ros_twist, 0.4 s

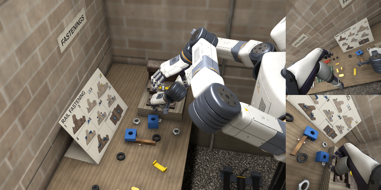R 499 -298 142, -9 -23 -97, 92 -39 1, 12, tips 15 28 124, 15 66 125, 7 44 75, -10 41 66, -22 39 59. L 446 -69 503, 0 0 -100, -100 0 0, 96, tips 15 12 123, 21 -106 124, 4 -106 125, -13 -107 122, -28 -104 102. Base. Camera 458 796 1223, 8 -74 -66, -100 -6 -6

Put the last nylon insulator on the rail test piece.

right_twist: {linear: {x: 0.025, y: 0.255, z: -0.080}, angular: {x: 0.41, y: -0.21, z: -0.28}}
right_gripper: {position: 0.013}
right_thumb: {thumb_x: 0.000, thumb_y: 0.000, thumb_z: 0.000}
right_index: {index_x: 0.000, index_y: 0.000, index_z: 0.000}
right_middle: {middle_x: 0.000, middle_y: 0.000, middle_z: 0.000}
right_ring: {ring_x: 0.000, ring_y: 0.000, ring_z: 0.000}
right_little: {little_x: 0.000, little_y: 0.000, little_z: 0.000}
left_twist: {linear: {x: 0.000, y: 0.000, z: 0.000}, angular: {x: 0.00, y: 0.00, z: 0.00}}
left_gripper: {position: 0.096}
left_thumb: {thumb_x: 0.000, thumb_y: 0.000, thumb_z: 0.000}
left_index: {index_x: 0.000, index_y: 0.000, index_z: 0.000}
left_middle: {middle_x: 0.000, middle_y: 0.000, middle_z: 0.000}
left_ring: {ring_x: 0.000, ring_y: 0.000, ring_z: 0.000}
left_little: {little_x: 0.000, little_y: 0.000, little_z: 0.000}
cmd_vel: {linear: {x: 0.000, y: 0.000}, angular: {z: 0.000}}
